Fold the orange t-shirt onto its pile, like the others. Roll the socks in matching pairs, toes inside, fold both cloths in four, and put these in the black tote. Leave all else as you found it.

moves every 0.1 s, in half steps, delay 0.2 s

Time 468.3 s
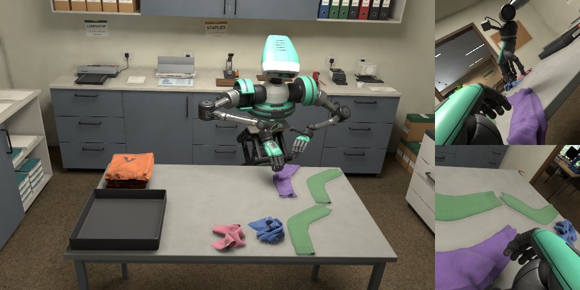C526 R580729669509599505545500411052t515514625i521580626m504581626r487581622l472583610e488678728 L616739721469575442535566566055t515488624i521418625m504418625r487418621l472416609e705712819

L503512505478500511500t500501500i500499500m500499500r500499500l500499500
L509520504484498508500i500499500
L510526505487496506500e311550574
L504518502484498508500t500501500i500499500m500498500r500498500l500499500
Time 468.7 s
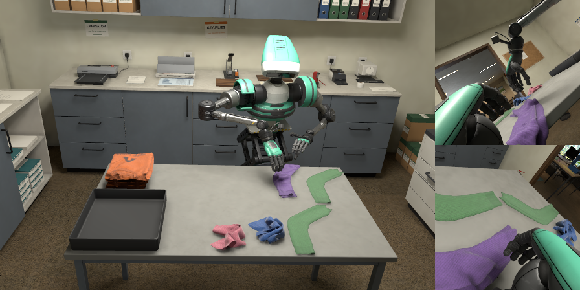C526 R580729669509599505545500411052t515514625i521580626m504581626r487581622l472583610e488678728 L617742723461559429528581552057t515489624i521417625m504417625r487417621l472414609e674730847

L499520498478500511500i500499500
L496524493475500513500t500502500i500498500l500499500e400518486
L492528486472500515500e428520471
L490528483472500515500m500499500r500499500e454522460
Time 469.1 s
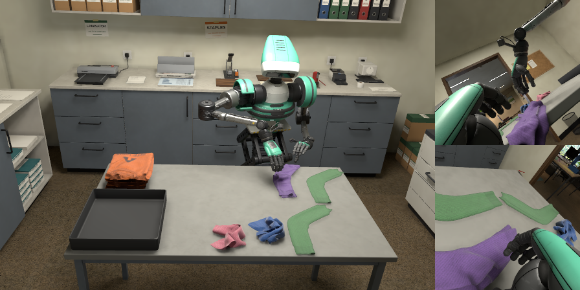C526 R580729669509599505545500411052t515514625i521580626m504581626r487581622l472583610e488678728 L617746723458546422522589540059t515490624i521416625m504416625r487415621l472413609e645735851

L491524485477500512500l500499500e475518464
L493516488485500509500e488514472
L496508493493500504500e495508484
L498504497e500502496
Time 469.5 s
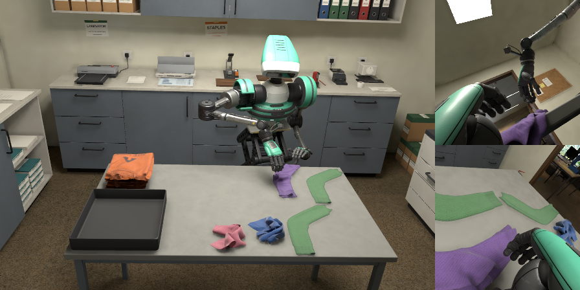C526 R579729669509599505545500411052t515514625i521580626m504581626r487581622l472583610e488678728 L615751720455528415513596524061t514491624i521415625m504415625r487414621l472412609e638738845

Le502500499
hold
L500500500500500500500t501502500i500498500m500498500r500498500l501500501
L497508499497500502500
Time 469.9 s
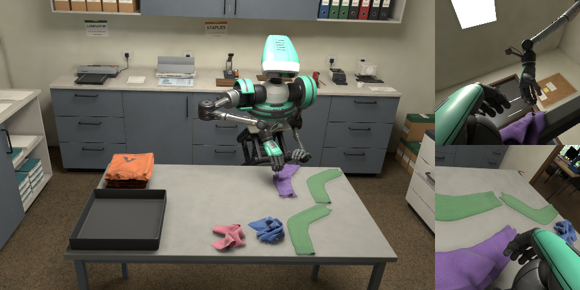C526 R580729669509599504545500411052t515514625i521580626m504581626r487581622l472583610e488678728 L614752719454524415511597522061t514491624i521415625m504415625r487414621l472412609e638739842

L495516496493498504500t500502500l500499500e496506486
L494518490490496504500t500502500i500498500m500498500r500499500l500498500e498510478
L490512483489498505500e497512472
L484506474491500505500e502512466
